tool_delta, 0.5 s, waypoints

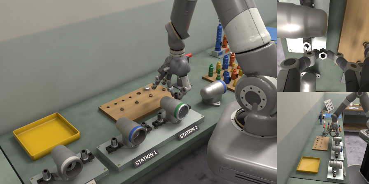R 131 650 1090, 0 100 0, -63 1 77, 13, tips 0 -19 175, 30 109 169, 0 17 178, -30 108 169. Camera 1567, -2 50 86, 100 5 0

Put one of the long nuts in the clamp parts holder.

R537594531499500500487t500514495i500493504m500480491r500490506
